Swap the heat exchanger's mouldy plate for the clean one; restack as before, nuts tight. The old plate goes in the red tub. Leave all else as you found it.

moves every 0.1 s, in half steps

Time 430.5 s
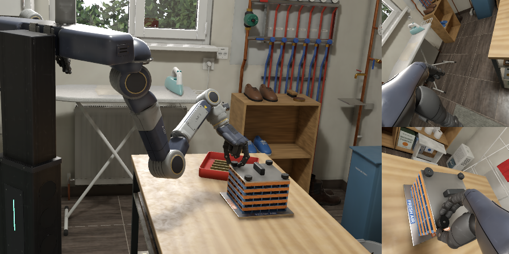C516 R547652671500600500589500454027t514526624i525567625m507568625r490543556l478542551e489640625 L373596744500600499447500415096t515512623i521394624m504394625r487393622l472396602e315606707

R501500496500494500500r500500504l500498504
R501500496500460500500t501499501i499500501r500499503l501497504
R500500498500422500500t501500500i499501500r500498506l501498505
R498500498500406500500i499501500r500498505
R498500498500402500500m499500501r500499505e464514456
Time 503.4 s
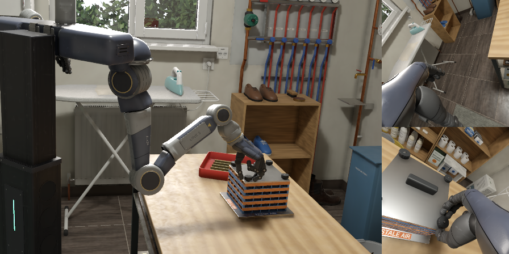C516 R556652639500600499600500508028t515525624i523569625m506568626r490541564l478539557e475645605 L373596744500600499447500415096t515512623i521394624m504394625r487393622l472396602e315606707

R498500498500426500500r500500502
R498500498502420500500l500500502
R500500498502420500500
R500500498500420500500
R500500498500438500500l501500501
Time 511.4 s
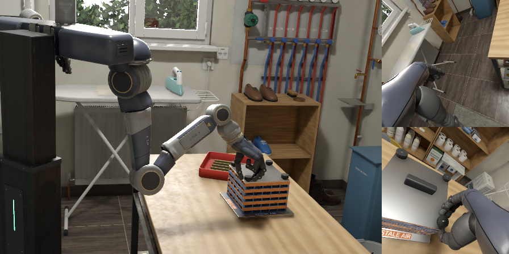C516 R556652639500600500600500503026t509526623i525566625m508569625r490542556l478542551e475645605 L374596744500600499447500415096t515512623i521394624m504394625r487393622l472396602e315606707

R498500498500428500500t502500501r500500502l500499501e500498482
R500500498500420500500t503500501i499501500m499500500
R500500498502418500500t504500501i499502500r500499506l501498505
R500500498502418500500t503500501m499500500r500499504l500500504
R500500498500438500500m499500500l501499503
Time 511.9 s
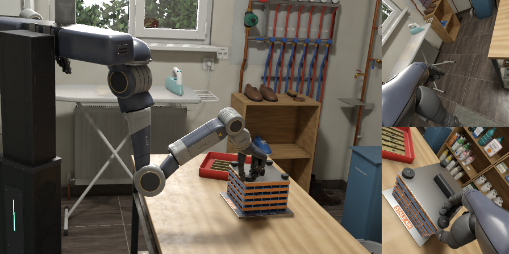C516 R556652639500600500573500569027t513526624i524567625m507569625r490540561l478540555e479643599 L373596743501600499447500415096t515512623i521394624m504394625r487393622l472396602e315606708

R500500498500470500500t501500500r500500502l500500502
Rt501500500
Rr500500502l500500502
Rr500500502
Rt501504500i500497500m500496500r500500503l501499502
hold
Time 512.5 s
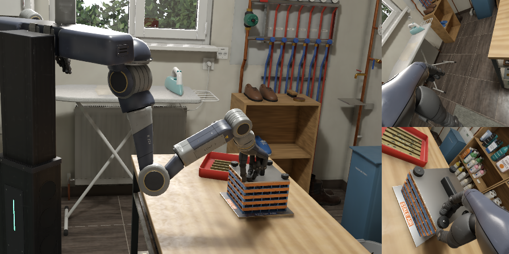C516 R556652639500600500563500578026t514526624i524567625m506568625r490540565l478539558e481642597 L373596744500600499447500415096t515512623i521394624m504394625r487393622l472396602e315606708

Rt501504500i500496500m500496500
Rt500499500i500496500m500496500
Rm500498500
Ri500496500m500501500
R498500498t501512497i499496499m500495498r500500499
Rt503525492i498490496m499489495r500500497l500501498
Rt504534486i497485494m499484493l501500497
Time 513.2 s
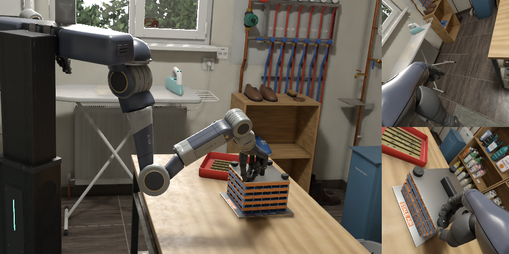C516 R556652639500600500563500577018t515529624i524562625m506564625r490540565l479539559e481642597 L374596744500600499447500415096t515512623i521394624m504394625r487393622l472396602e315606708

Rt503527490i498487495m499487495r500500497
R498498500500510500500r500500497l501501498
R498498500500528500500t502526490l501500498
R500500500500542500500r500500497l500500498
R500498498500546500500t504526490m500487494l500500498
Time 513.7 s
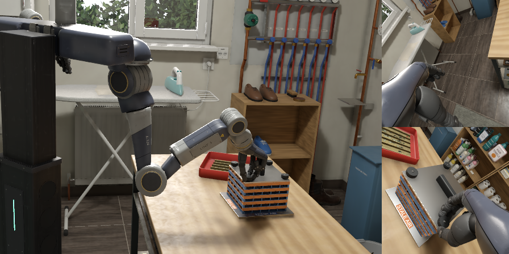C516 R556652639500600500576500565016t512531624i524561624m506563625r490540561l479539555e478644599 L374596744500600499447500415096t515512623i521394624m504394625r487393622l472396602e315606708

R500498498500546498500t506528489i497488496m500486494r500501497l500500498
R500500498500548498500t508530487i497487495m499484492r500501497l500501498
R501500496500548500500t510531487l500501498
R501498496500546500500m499483492r500501498
R501498496500546500500t511530487l500501499e502500502
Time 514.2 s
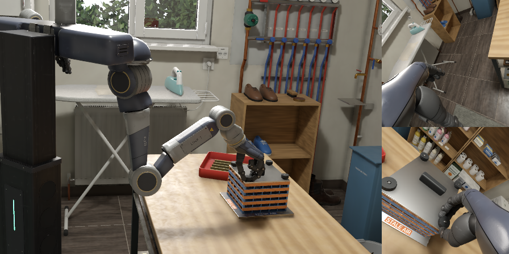C516 R556652639500600500596500527016t510531623i524560624m506564625r490541557l478540552e474645604 L373596744500600499447500415096t515512623i521394624m504394625r487393622l472396602e315606708

R501500496500548500500
R499498496500540500500t513530487r500501499l500501499
R499498496500524500500
R499498494500512502500t509515496i498494498m498490496
R499498494500506502500t501499500i500501500m500499500r500499500l500500501
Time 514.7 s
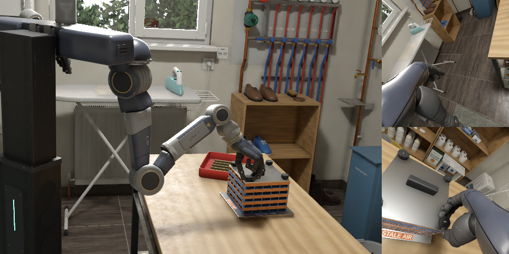C516 R556652640500600500600500499015t506532623i525559624m508565625r490542556l478542551e475645605 L373596744500600499447500415096t515512623i521394624m504394625r487393622l472396602e315606708

Rt502498500i500502500m500501500
Rt502497500i500503500m500502500
R499500494t502496500i500504500m500503499
hold
Ri500502500m500501500
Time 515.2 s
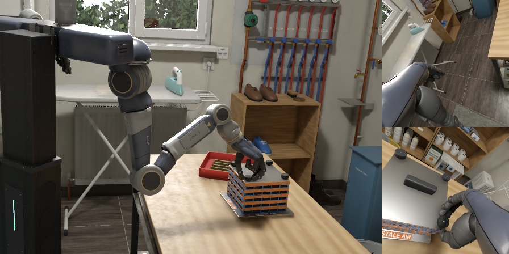C516 R556652639500600500600500498024t507527623i525564624m508569625r490541556l478542552e475645605 L373596743500600499447500415096t515512623i521394624m504394625r487393622l472396602e315606708

Rm500499500
R498500500500482500500
R498500500500450500500t502499501r500500502l500499501
R498500498500426500500t505499501i499501500m499500500r500501504l500500503
R501500496500420500500i499502501r500499505l501498505
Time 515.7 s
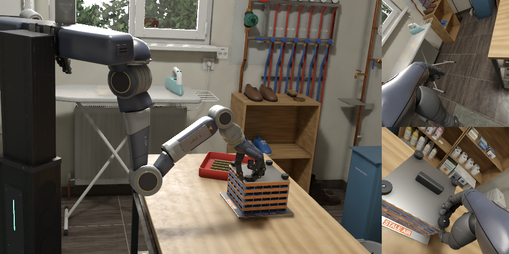C516 R555652639500600499596500530026t509526623i525565624m508568625r490541558l478541553e474645603 L373596744501600499447500415096t515512623i521394624m504394625r487393622l472396602e315606708

R501498496502420500500t504500501m499500501r500499503l501500503e525488468
R500498498502420500500t503500501i499502501m499500501r500500502
R500500498500438500500r500500502l500500502
R500500498500470500500
R498500498502492500500t501500500r500500502
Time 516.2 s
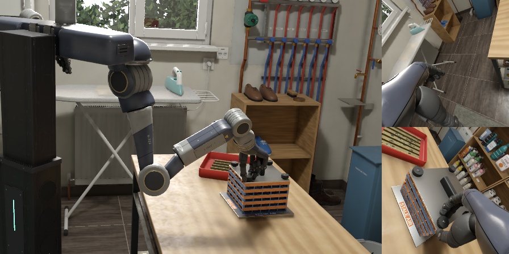C516 R556652639500600500563500577027t514525624i523568626m507568625r490541563l478540557e481642597 L374596743500600499447500415096t515512623i521394624m504394625r487393622l472396602e315606707

Rr500500502
Rl500499501
Rt501505500i500495500m500494500r500499502l501499502
hold
Rt500505500i500494500m500494500
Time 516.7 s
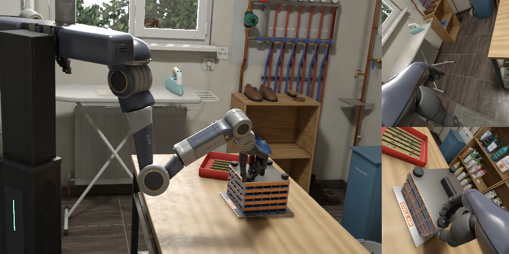C516 R556652639500600500563500577022t515528625i523565626m507565626r491540565l479539559e481642597 L373596744500600499447500415096t515512623i521394624m504394625r487393622l472396602e315606707

Rt500500499i500494500m500499500
Rt501506498i500497499m500496498
Rt502520494i499491497m499490496r499501498l500500498
Rt504531488i498486494m499485493r500500497
Rt504534486i497484494m499484492l501500497
R498500500500510500500m499483492r500500497
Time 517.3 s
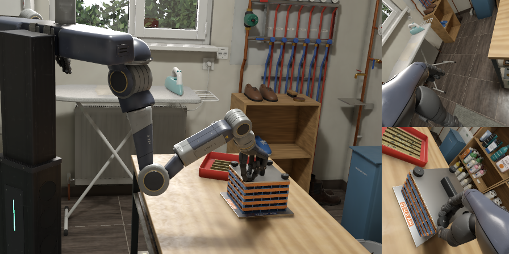C516 R556652639500600500564500577017t514530624i524561625m506563625r490540563l479539557e481642597 L373596743500600499447500415096t515512623i521394624m504394625r487393622l472396602e315606707

R500498500500528500500r500500497l501501497
R500498498500542500500
R500498498500548500500t507533486r500500497l500500498
R501500496498548500500t509533486l500500498
R501500494498548498500
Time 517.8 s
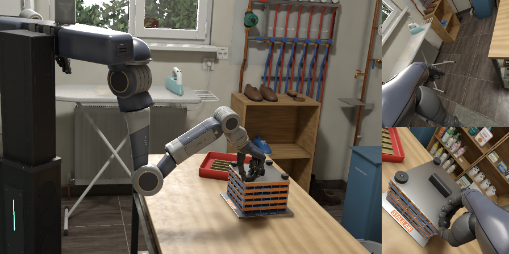C516 R555652640500600500588500547016t509530624i523559625m506564626r491540559l479540554e476644601 L373596744500600499447500415096t515512623i521394624m504394625r487393622l472396602e315606707

R501500494500548500500t511533486i498488495m500481491r500501498l500501498
R502500492500548500500
R502500492500548500500t514532486i498487495m499481491l500501498e504500503
R499500494500548500500t515533486r499501499
R499500494500540500500
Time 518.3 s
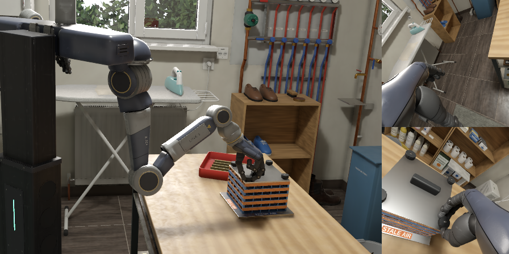C516 R556652640501600500600499507014t506532623i525558624m507564626r490541557l479541551e474645604 L373596744500600499447500415096t515512623i521394624m504394625r487393622l472396602e315606708

R499500494500526502500t518532487i496488495m498480491r499501499l500501499
R499500494500514502500t511516496i498494498m499489496
Rt501499500i500501500m501499500r501500500l500500501
Rt501498500i500502500m501502500r501499501l500499501
Rt501497500i500503500m501503500
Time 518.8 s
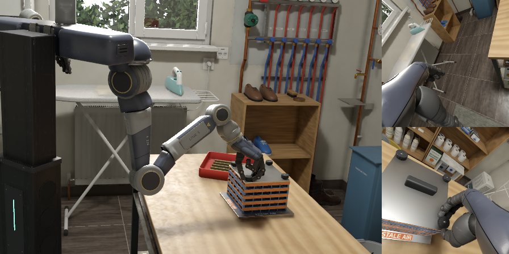C516 R556652639501600501600499498018t505530623i526560625m507566626r491541557l478541552e475645605 L373596744500600499447500415096t515512623i521394624m504394625r487393622l472396602e315606708

Rt502496500i500504500m500503500
Rt504495501i500506500m500504500r500500502l501500501
Rt506496501i499506500r500499502l500500502
Rt507498501i498505500m500503499r499500505l501499505
R500500500500482500500r499500504l500499504
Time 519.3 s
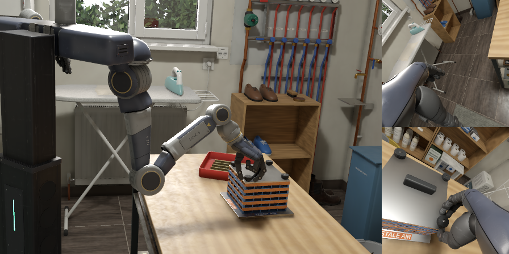C516 R556652639500600500600500498028t511525624i525568625m507570625r491540560l478540554e475645604 L373596743500600499447500415096t515512623i521394624m504394625r487393622l472396602e315606708

R500500500500450502500t503500501i499500501r500500503
R498500498500426502500t502500500m500498500r500500502l500500502
R499500496500420500500r500500502
R500500498500420498500t501500500r500500502l500500502e520490469
R500500498502420500500r500500502
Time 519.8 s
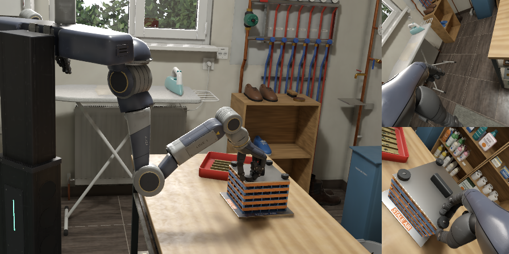C516 R556652639500600499578500562028t515525624i524568626m507569625r490540564l478540558e477644600 L373596743501600499447500415096t515512623i521394624m504394625r487393622l472396602e315606708

R500500498502438500500i500500499r500500502
R498500498500470500500
R498500498500492500500l501499501
Ri500501500
hold
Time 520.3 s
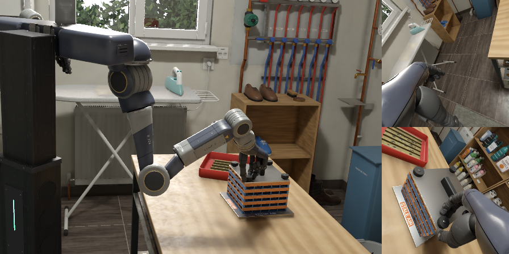C516 R556652639500600500563500578028t515525624i524568625m507569625r490540566l479539560e481642596 L373596744500600499447500415096t515512623i521394624m504394625r487393622l472396602e315606708

R498492498t500498500i500502500m500502500
R500478498
R514466503
R535458509500498500500
R568464517500494500500
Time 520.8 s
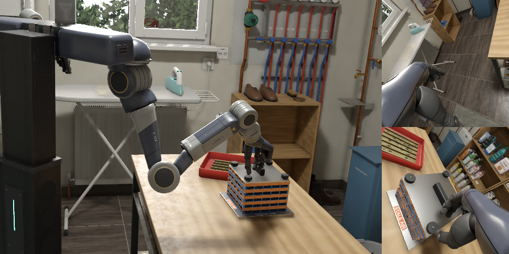C516 R561644641500600500562500578032t514523624i524570625m507571625r490540566l479539560e488639594 L373596744501600499447500415096t515512623i521394624m504394625r487393622l472396602e315606708

R603478524500490500500
R617494529500490500500
R607506527502492498500
R576512519
R539514508500498498500
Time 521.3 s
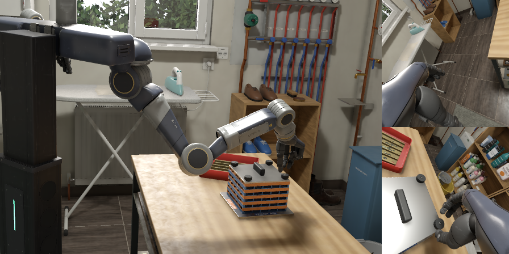C516 R586644648499600500557501582032t514523624i524570625m507571625r490540566l479539560e510625596 L374596744500600499447500415096t515512623i521394624m504394625r487393622l472396602e315606708

R514510501
R502504498
hold
hold
R498508498t501501500i500501500
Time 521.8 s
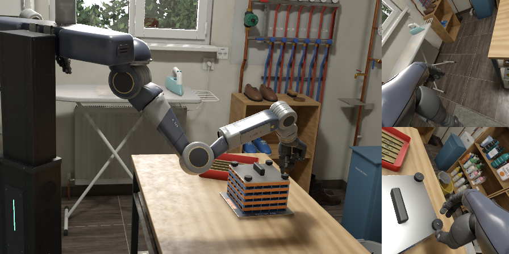C516 R588646648500600500556500583032t514523624i524570625m507571625r490540566l479539560e511624597 L374596743500600499447500415096t515512623i521394624m504394625r487393622l472396602e315606708

R498514498t501507499i500499500m499498500r500500499l500500499e495502495
R498522498t500501500m500499500r499500500l500501500
R498524498t501508498i499497499m500497499r500500499l500500499
R496520499t500497500i500500501m500500501r500500501l500500501
R498512500m500500501
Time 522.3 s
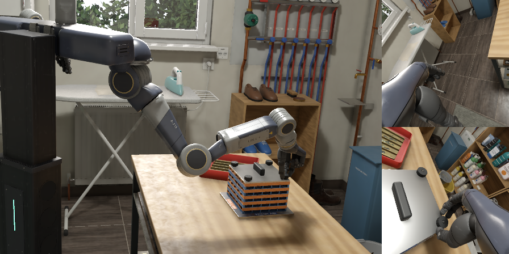C516 R588651648500600500556500583027t515527623i524569625m506569625r490540566l479539559e509626596 L374596743500600499447500415096t515512623i521394624m504394625r487393622l472396602e315606707

R498506500500510500500t500496501m500501501
R498500500500518500500
Rr500500499
R500500498500504500500
R500500498i500501500
hold
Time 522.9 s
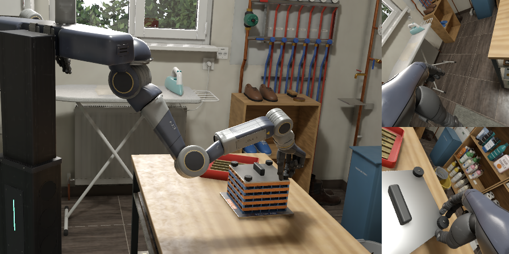C516 R588652648500600500563500577030t515524624i524569626m506569626r490540566l479539560e508627597 L373596743500600499447500415096t515512623i521394624m504394625r487393622l472396602e315606707

Rt500504500i500495500m500495500
Rt500505500i500494500m500494500
Rt500505500
Rt500504500i500493500m500494500
Rt500499500i500494500m500499500
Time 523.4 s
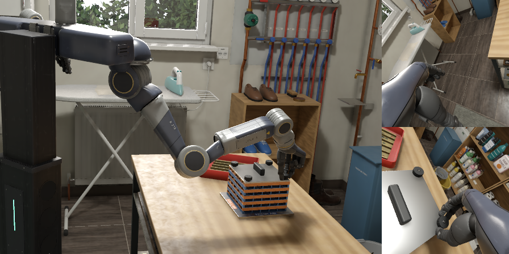C516 R588652648500600500563500578021t515527625i524563626m507564626r490540566l479539560e508627597 L374596744500600499447500415096t515512623i521394624m504394625r487393622l472396602e315606707

Rt500505499i499496499m500496499l500500499
Rt501519494i498492496m499491495r500501498l500500498
Rt503531488i497486494m499486493r500500497l501500497
R498500498500504500500t503531488m499486493r500500497
R498498498500520498500t502523492i498489496m500489495r500500497l501501497
R498498498500536498500t502524492m500488495r500500497
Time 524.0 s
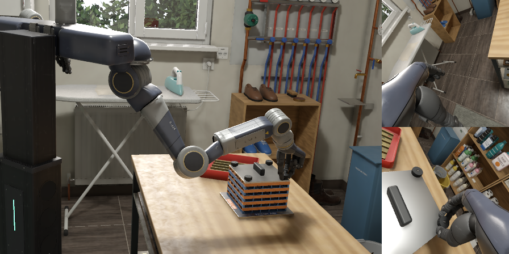C516 R588652648500600500568500573017t515530624i524561625m506563625r490540563l479539557e507628597 L374596743500600499447500415096t515512623i521394624m504394625r487393622l472396602e315606707

R500498498500544500500t502522492r500500497l501501498
R500498498500546500500t504522492m499488495r500500497l500500498
R498498498500548500500t506523492l500500498
R501498496500548500500t508526490i498489496m499486493r500501497l500500498
R501498496500546500500t510529489i498487496m499484493l500501498e498504512
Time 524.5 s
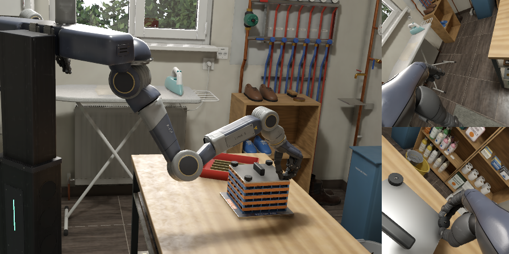C516 R587652648500600500592500539016t509531623i524560625m506564625r490540559l479540553e503632601 L373596744500600499447500415096t515512623i521394624m504394625r487393622l472396602e315606707

R501498496500546500500t512531487i497487495m499482492
R499498494500548500500t514531487r499501499l500501499
R499498494500546500500t517531487m499481491l500501499
R500498492498534500500t519531487r500501499
R500498492498520500500t517523492i498492497m498484493r500501499
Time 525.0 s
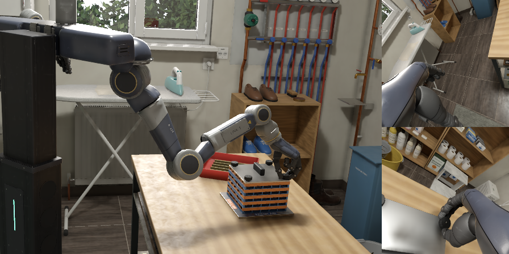C516 R588652649501600501600499502014t503532622i524557624m509565626r490542557l478542551e503633605 L374596744500600499447500415096t515512623i521394624m504394625r487393622l472396602e315606707

Rt507508498i499498499m498494498r501500500
Rt501499500i500501500m499501500r500499501l500499501
R500498490500504502500t501498500i500503500m499502500
Rt502496500i500504500m499503499
Rt502496500i500505500m500503499
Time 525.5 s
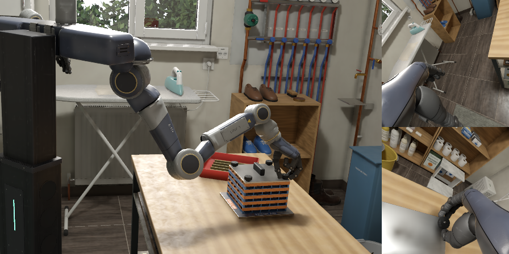C516 R588652648501600500600499498020t504529622i525562625m507567626r490541557l478541552e503633606 L373596744500600499447500415096t515512623i521394624m504394625r487393622l472396602e315606707

Rt506496501i499506500m500502500r500500502l500500502
Rt508497502i499506501r500499506l501498503
R498500502500494500500t508499502i498506501m499499500l501499505
R498500502500474500500t505500501i499502501
R498500500500452500500t503500500r500500502l500500503
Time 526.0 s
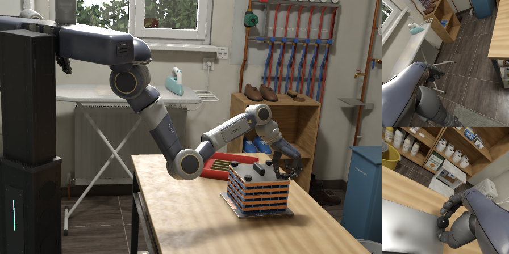C516 R588652648500600500600500506028t513526624i523570625m507569625r490540563l479539557e503633605 L374596744500600499447500415096t515512623i521394624m504394625r487393622l472396602e315606707

R498500498500442500500t503500500i501499500r500500502e501494472
R498500498500440500500r500500502l500500502
R498498498500440500500r500500502
R500498498500440500500
R500498498502440500500
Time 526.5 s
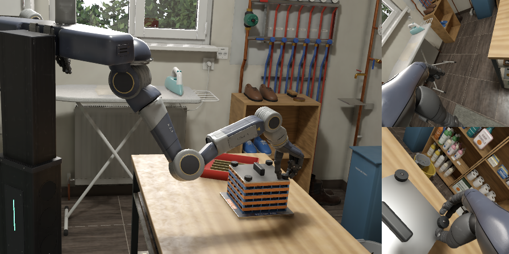C516 R588652648500600499582501558028t516526624i524568625m506569625r490540566l478539559e504630598 L374596743500600499447500415096t515512623i521394624m504394625r487393622l472396602e315606707

R498498498502444500500
R498498498500464500500
hold
hold
hold
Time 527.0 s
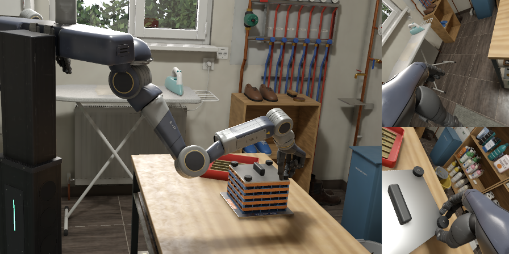C516 R588652648500600499563501578028t516526624i524569625m506569625r490540566l478540559e508627597 L374596743500600499447500415096t515512623i521394624m504394625r487393622l472396602e315606707

R498488498
R496476497
R491456496498504498500
R476442495497510495500t499495500i500504500m500504500
R453432491492522490500t499489500i500511500m500511500e487508485
